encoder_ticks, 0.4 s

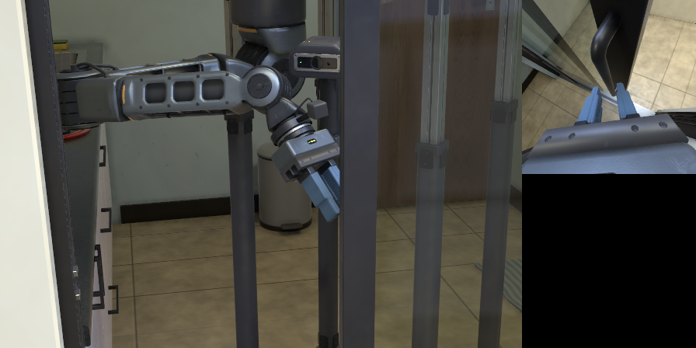R joints 26 90 -82 136 -109 58 36, 629 356 1040, 12 68 -72, 98 -18 0, 29. Torso joints 279. Camera 1701 995 1518, -76 -56 -32, -58 81 -3
2348,3072,1113,3593,813,2708,2458,29,279

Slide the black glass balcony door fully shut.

2321,3053,1084,3574,771,2706,2467,29,279
